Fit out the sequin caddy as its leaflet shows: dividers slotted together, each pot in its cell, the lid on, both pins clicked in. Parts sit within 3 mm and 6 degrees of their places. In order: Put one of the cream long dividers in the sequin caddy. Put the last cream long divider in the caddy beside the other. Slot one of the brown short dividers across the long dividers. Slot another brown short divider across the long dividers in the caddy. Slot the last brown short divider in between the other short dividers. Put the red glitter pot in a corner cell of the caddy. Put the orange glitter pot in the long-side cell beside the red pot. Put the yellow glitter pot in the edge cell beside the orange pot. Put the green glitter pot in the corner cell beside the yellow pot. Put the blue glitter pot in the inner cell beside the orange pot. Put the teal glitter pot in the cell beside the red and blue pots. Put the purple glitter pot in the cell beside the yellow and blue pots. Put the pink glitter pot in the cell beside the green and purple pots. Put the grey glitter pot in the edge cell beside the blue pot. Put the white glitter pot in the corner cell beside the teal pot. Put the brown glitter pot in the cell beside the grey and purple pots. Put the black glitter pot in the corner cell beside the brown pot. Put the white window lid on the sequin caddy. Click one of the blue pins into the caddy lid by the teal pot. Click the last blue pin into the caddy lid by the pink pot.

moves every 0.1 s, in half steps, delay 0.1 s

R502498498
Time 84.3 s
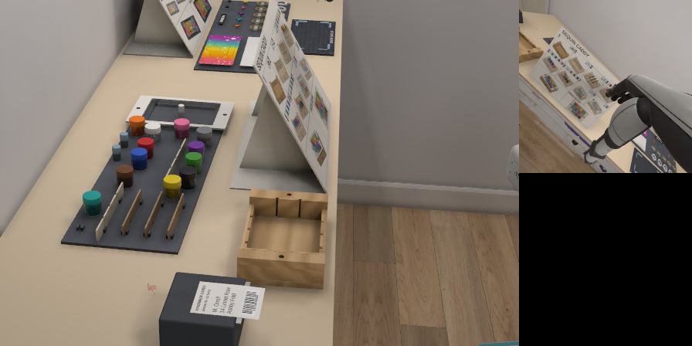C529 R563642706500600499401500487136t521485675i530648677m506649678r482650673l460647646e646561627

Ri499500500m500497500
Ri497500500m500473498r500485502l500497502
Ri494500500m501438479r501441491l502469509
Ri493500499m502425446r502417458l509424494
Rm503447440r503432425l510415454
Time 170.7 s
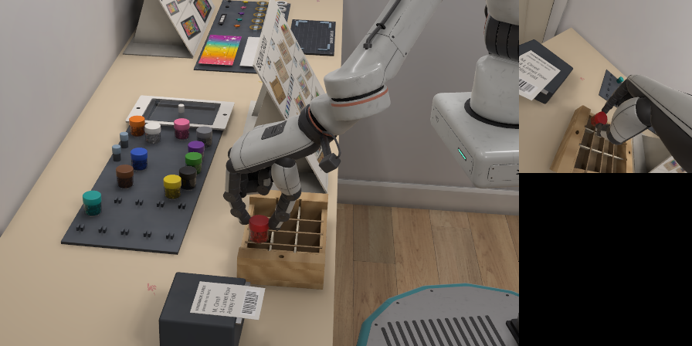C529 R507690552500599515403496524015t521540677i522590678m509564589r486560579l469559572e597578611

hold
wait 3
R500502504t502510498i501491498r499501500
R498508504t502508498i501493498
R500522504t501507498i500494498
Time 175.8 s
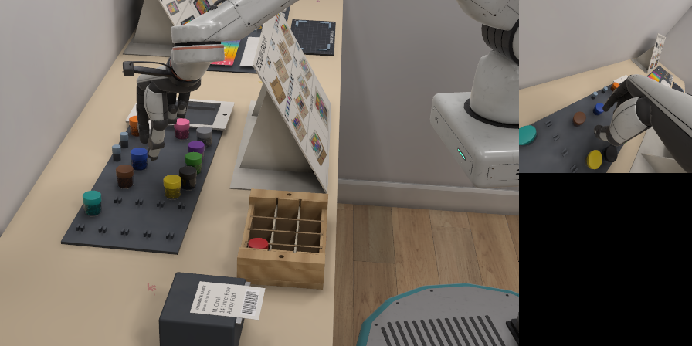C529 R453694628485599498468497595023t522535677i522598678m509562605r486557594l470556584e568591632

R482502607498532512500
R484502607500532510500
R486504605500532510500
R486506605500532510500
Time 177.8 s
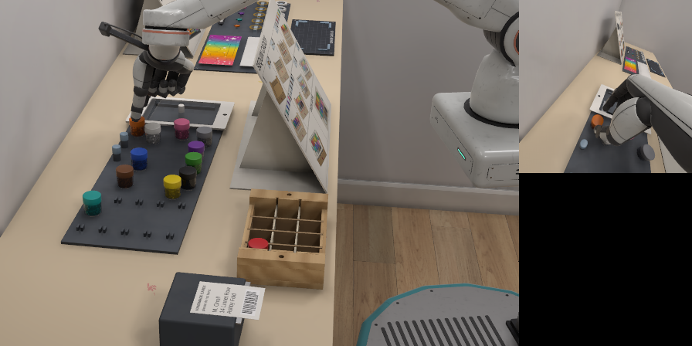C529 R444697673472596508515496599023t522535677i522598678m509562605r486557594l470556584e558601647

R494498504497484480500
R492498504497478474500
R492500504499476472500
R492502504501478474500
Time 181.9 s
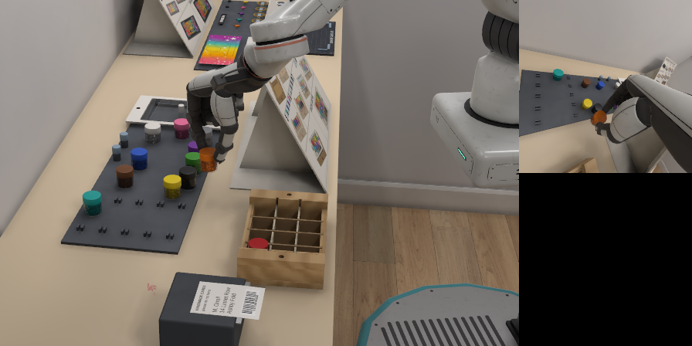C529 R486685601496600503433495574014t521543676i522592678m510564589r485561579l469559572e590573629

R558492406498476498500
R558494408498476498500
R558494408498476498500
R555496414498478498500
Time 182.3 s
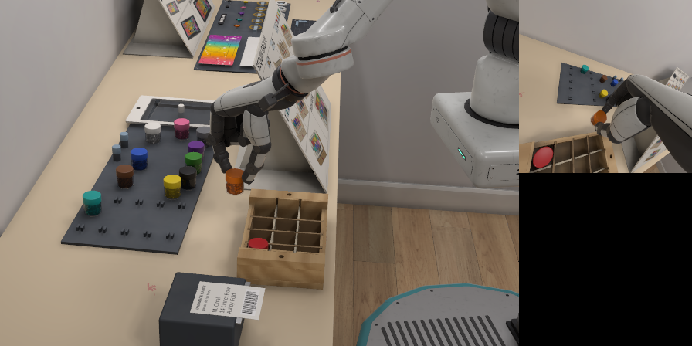C529 R499685580496600503421495561014t521543676i522592678m510564589r485561580l469559572e597571624

R549502422498480498500
R534516445498484498500
R519526469
R508522488498496500500
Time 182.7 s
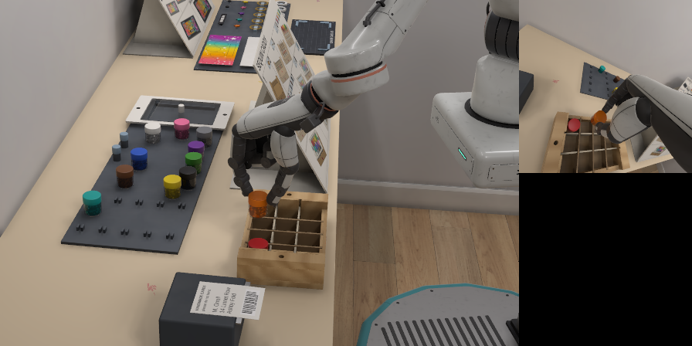C529 R508687566496600503413495550014t521543676i522592678m510564589r485561579l469559572e601571619

R504512498498498500500
R502506504
R500504504
hold
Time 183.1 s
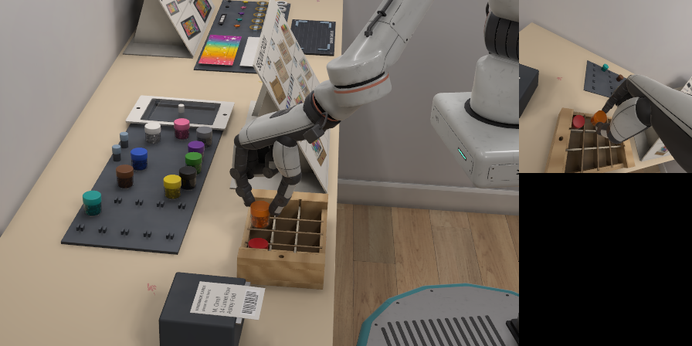C529 R508690564496600502413496549014t521543676i522592678m510564589r485561579l469559572e600572618

hold
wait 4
R504502502t501509498i501491498
R504508500t501507498i501492498
R504522500t501506499i500494499
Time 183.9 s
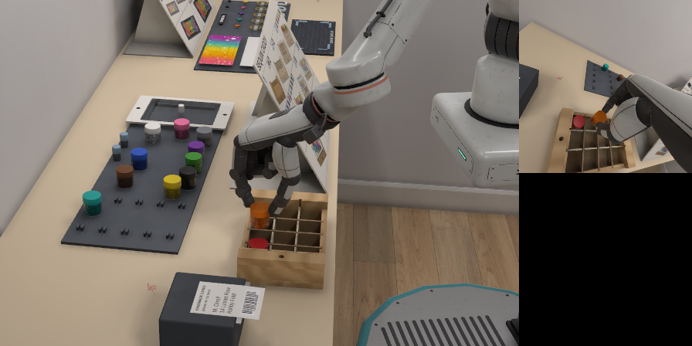C529 R508690564496600502413496549014t521543676i522592678m510564589r485561579l469559572e600572618

R504532502498500500500t501505499i500495499m500500501r500499501l501500501
R502538504t501504499m500499503r500499502l501499502
R502536504i501496499m500499504r500499503l501499503
R502524502m499499504r500499503l501499503
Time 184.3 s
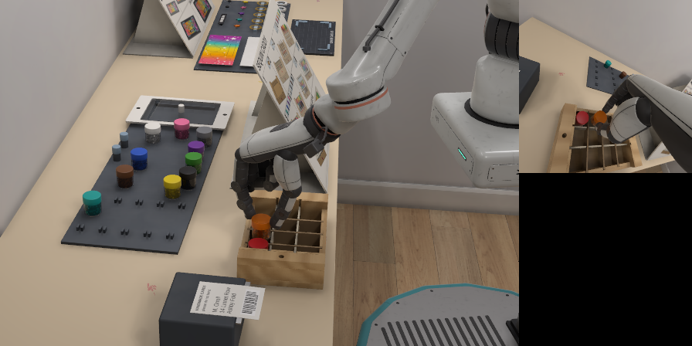C529 R509697564496600501413496549014t522542677i521593678m510564590r485560581l469559573e598574616

R502512500t500504499m499500504
R502504500r500499502l501499502
R502500502t500503500i500496499m500500503r500499502
Rl501499502
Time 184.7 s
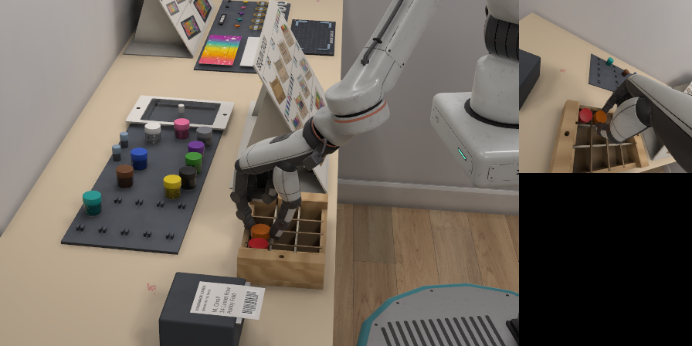C529 R509701564496600501413496549014t522542676i522593678m509563595r486559584l469558576e597576614

hold
Rt500503499i500497499
Rt500501500i500499500l500500499
Rt500499500i500501500m500500499
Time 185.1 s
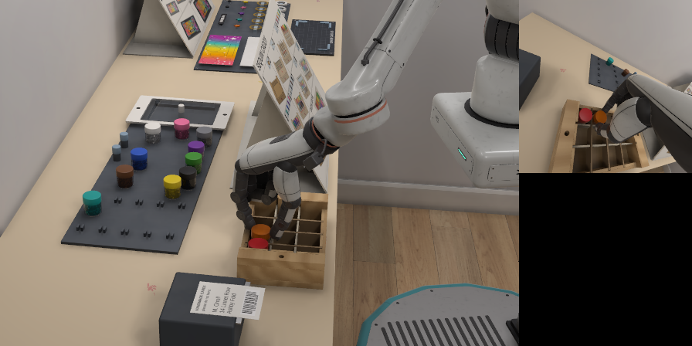C529 R509701564496600501413496549014t521542677i522593678m509562596r486559586l470557578e597576614

Rt500498500i500501500
Rt500498500i500502500
Rt500497500i500503500
Rt500495500i500504500m500500503r500500502l501500502
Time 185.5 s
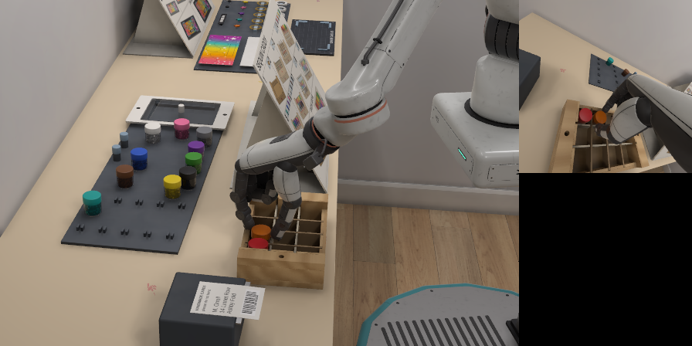C529 R509701564496600501413496549017t521540677i522595678m509562595r486558586l469557577e597576614

Ri500502500r500498504l501499503
Rm500500503r500498504l501498504
Rm500500503r500499504l501499503
Rm500500503r500500503l500500503
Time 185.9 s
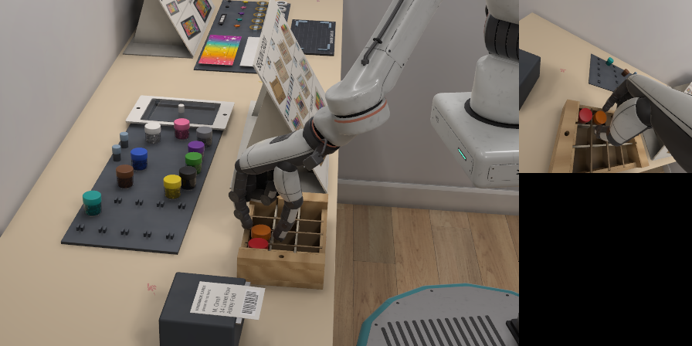C529 R509701564496600501413496549023t521535677i522598678m509562598r486557590l470555581e597576614

Rm500500503r500500503
R500496502m500500503r500500502l500500502
R500486502m500500503
R500474502m500500503
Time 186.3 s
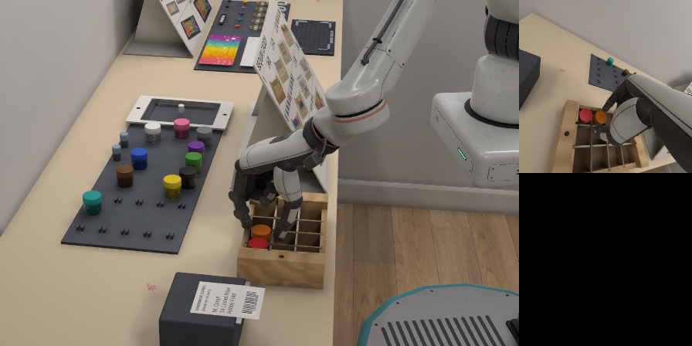C529 R509701564496600501413496549023t521535677i522598678m509562602r486557593l469555584e597576614

R498458506
R493452514m499500502
R473460533
R454478554
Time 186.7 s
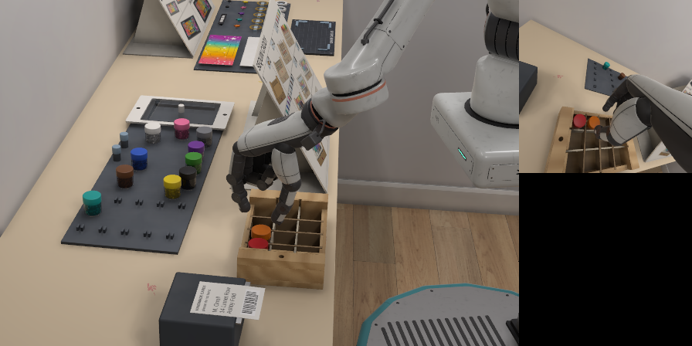C529 R507692566496600501413496549023t521535677i522598678m509561605r486557593l469555584e599573617

R437496571500502500500
R427506581
R425510585502502502500
R425508585
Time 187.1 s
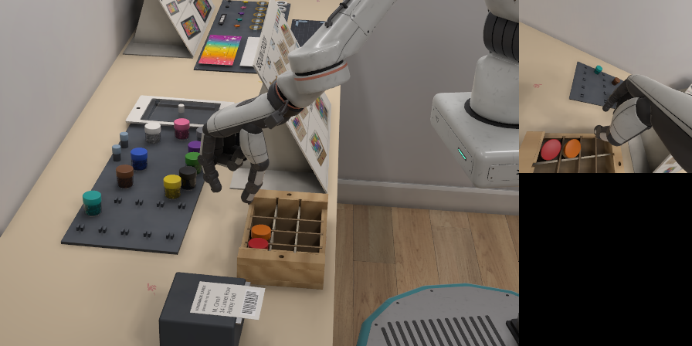C529 R493692581497600501413497550023t521535677i522598678m508561605r486557593l469555584e594572623

R425508583
R425510583500502502500
R429510579
R437510571
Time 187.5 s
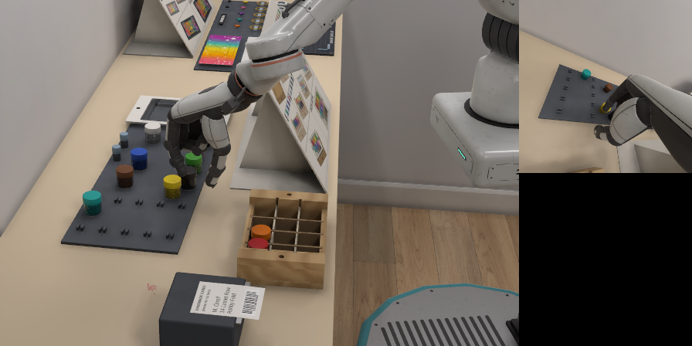C529 R476695599497600501414497550023t521535677i522598678m508561605r486557593l469555584e586575628

R458508550502502504500
R479504527
R492502512
R494500508
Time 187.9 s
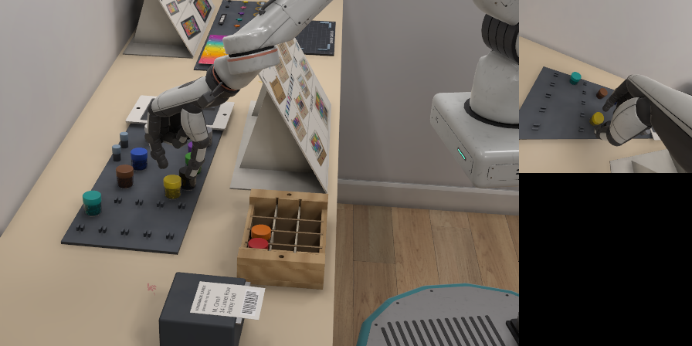C529 R468697608496600502414496551023t521535677i522598678m508561605r486557593l469555584e581578632

hold
R500498502500500500500
hold
hold
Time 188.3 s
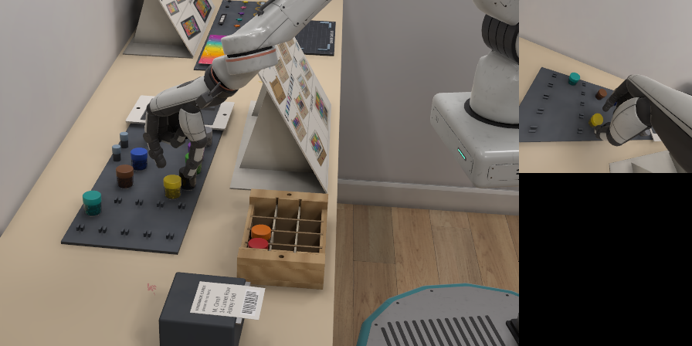C529 R467697608496600502414496551023t521535677i522598678m508561605r486557593l469555584e580578632

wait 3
R498504502
R494510504
R494520506
R498528504
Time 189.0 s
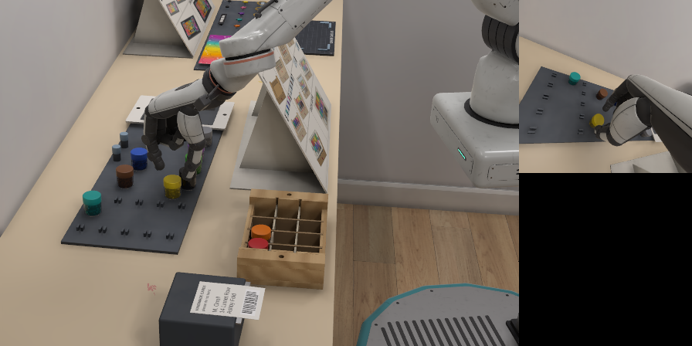C529 R466699609496600502414496551023t521535677i522598678m508561605r486557593l469555584e579579632

R502526502
R502516502
R502504502
hold
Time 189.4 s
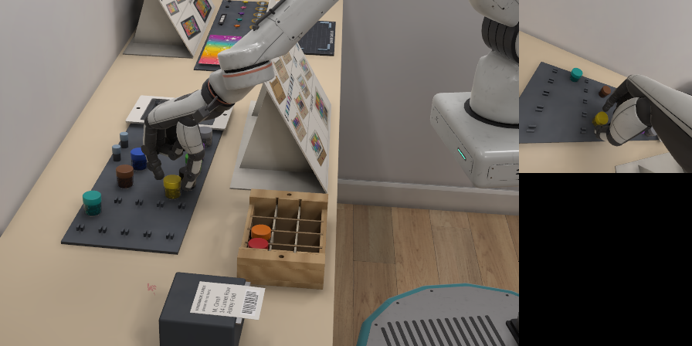C529 R466704609496600502414496551023t521535677i522598678m508561605r486557593l469555584e577581631

hold
R502498502t500506500i499495500
R502500502
Rt500506500i499495500
Rt500505500i500494500
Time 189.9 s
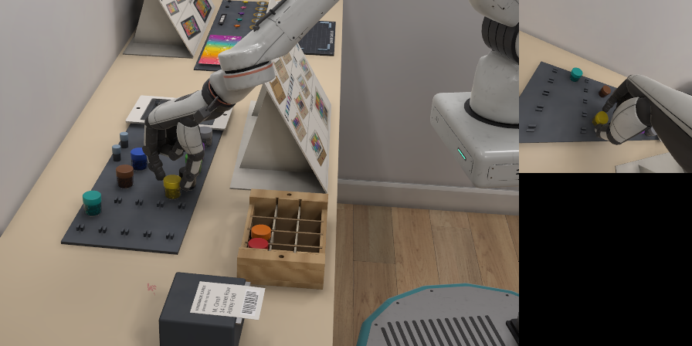C529 R466704609496600502414495551017t521540677i521595678m508561605r486557593l469555584e577581631

R500496502t500500499i500494500
Rt500504498i500495498m500500499
R502496502t501510497i501491497m500500496r500501497l501501497
R502494502t502515497i502489497m500500495r500500496l501501496
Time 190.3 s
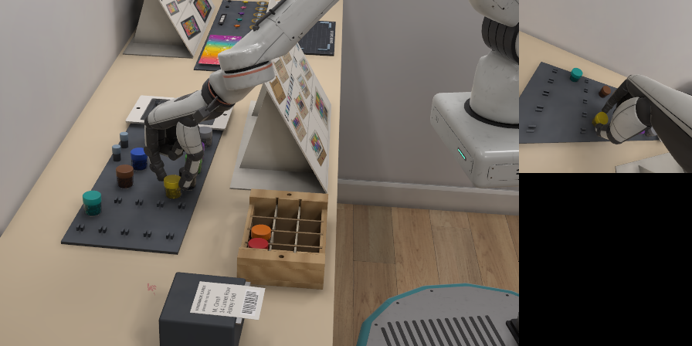C529 R466704609496600502414495551015t521540677i521591679m509561605r486557593l469555584e577581631

R502486502m500500495r500500496
R504476500t501513497m500500495r500500496l501501496
R514464491i501488497m500500496r500500496
R527456481500498500500m500500496r500501496l501501497
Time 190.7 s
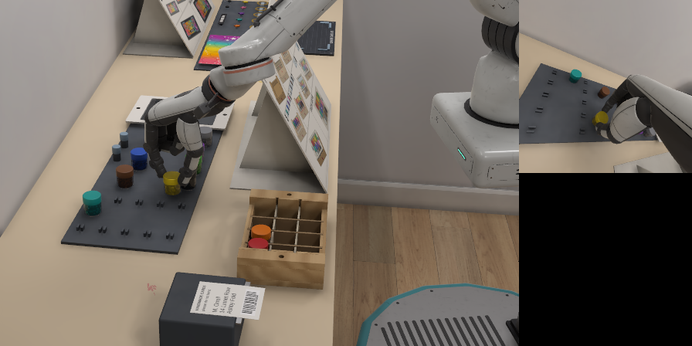C529 R466701609496600502414495551013t521542676i522592678m509562599r486557588l470556579e578580631

R549460462500494500500m500500496r500501496l500501497
R570472447500492500500m500500496r500501496l500501497
R582478435500492500500m500500496r500501496l500501497
R585480433500492498500m500501496l500501497
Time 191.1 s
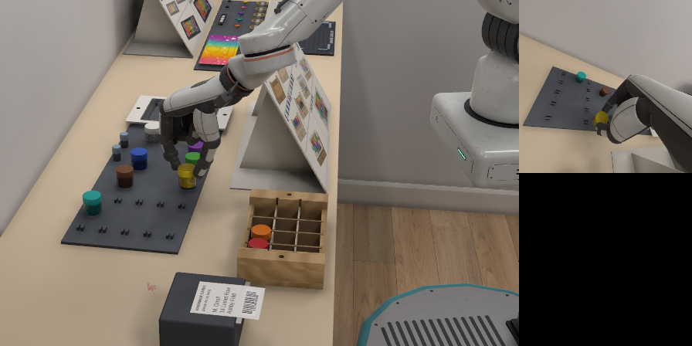C529 R476693601495600502412495548013t521542676i522592678m509562594r486558583l470558575e586574631

R585482433500490496500r499502498
R585484433498490498500m500502498l500501499
R585484433498490498500
R582486439500492498500r500502499
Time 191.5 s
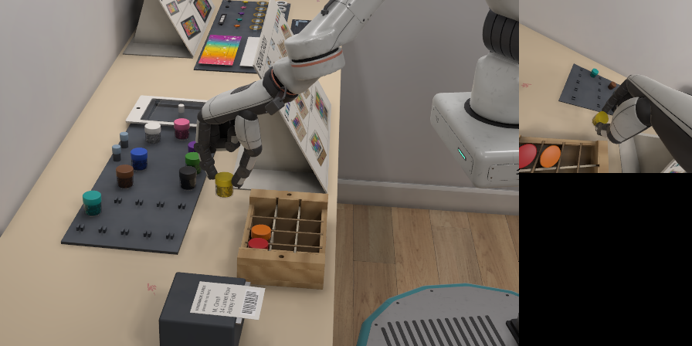C529 R494689586495600502409494542014t521542676i521592678m509563590r486560580l469559572e597568628

R566494449500494496500
R545504466500494496500
R523510485
R508508496
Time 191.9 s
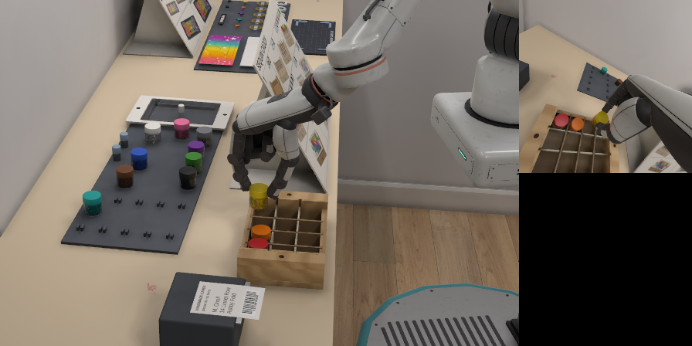C529 R508688574495600502407495537014t521542676i521592678m509564589r486561580l469560572e604566626

R502506500
hold
hold
R502498504498500500500
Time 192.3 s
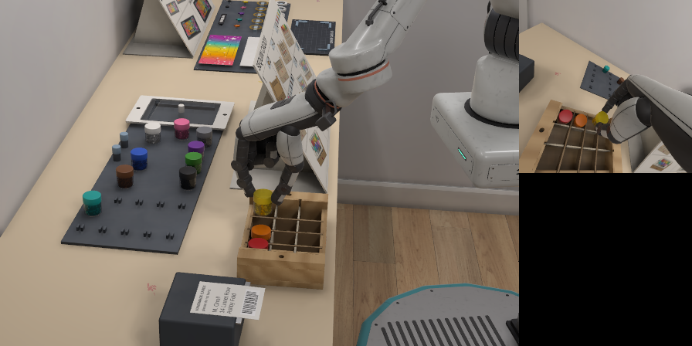C529 R509690573496600502407496537014t521542676i521592678m509564589r486561580l469560572e603567625

hold
hold
hold
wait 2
R500504500t501509498i501490497
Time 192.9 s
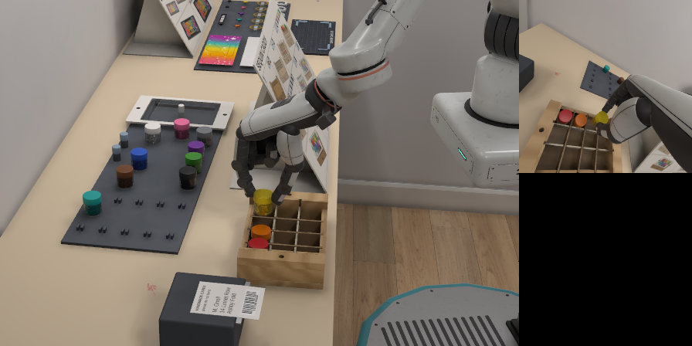C529 R509690574496600501407496537014t521542676i521592678m509564589r486561580l469560572e603567626

R500510500t502507499i501492498
R502522502502500500500t502505499i501494498
R502534502t501505499i501495499m500499501r500500501l501499501
R502540502500500502500t500505499i500496499m500499503r500499502l501499502
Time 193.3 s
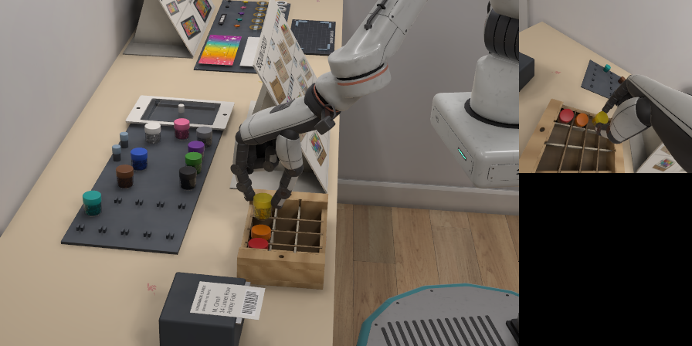C529 R509693573496600502407496537015t522541677i521592678m509564589r486561580l469560572e602568624

R502538502t500504499m500499504r500499503l501499503
R502526502i500496499m500500504r500499503
R502514502m500500503l501499502
Rt500503499i501496499m500500503r500499502l501499502
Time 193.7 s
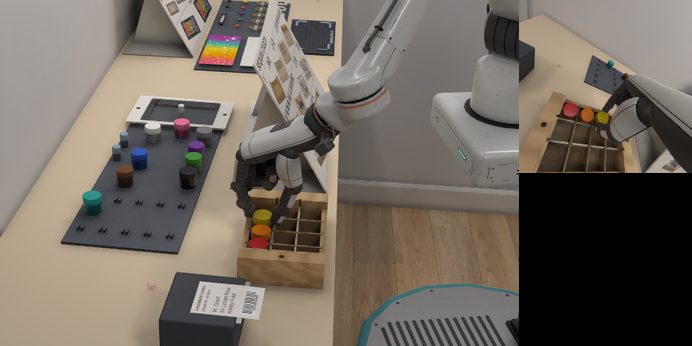C529 R509701573496600502407495537015t522541677i521593678m509563593r486560583l469558575e599571621

Rm500500503l500499502
Rr500499502
R500498502i500497499m500500502l500500501
Rt500502500i500498500
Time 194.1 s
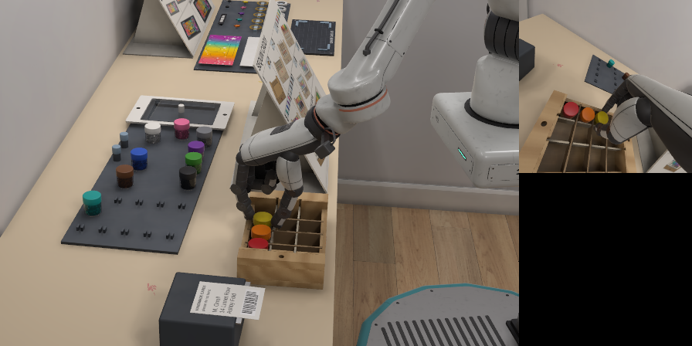C529 R509702573495600502407495537015t522541677i522592678m509562596r486559586l469557577e599571621

Rt500501500i500499500m500500499r500500499
Rt500499500i501500500m500500499l500500499
Rt500499500i500501500
Rt500498500i500502500
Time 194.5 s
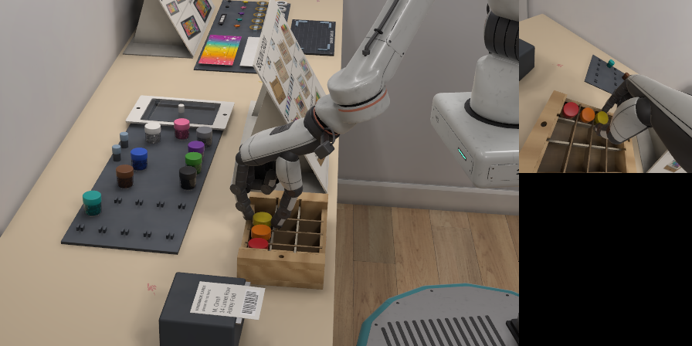C529 R509702573495600502407495537016t522540677i522593678m509562596r486559585l469557577e599571621

Rt500497500i499503500
Rt500497500i500503500
Rt500497500m500500503r500500503l501500502
Ri500501500l500500504
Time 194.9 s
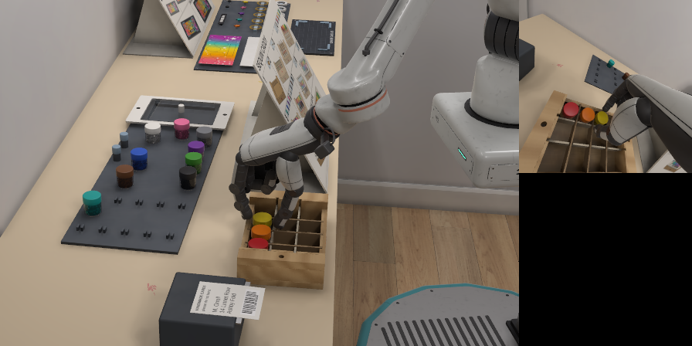C529 R509702573495600502407495537021t521537677i522597678m509562596r486559585l469557577e599571621

Rm500500503l500500504
Rm499500503r499500503
Rm499500503l501500502
R502496502m500500503r500500503l501500502
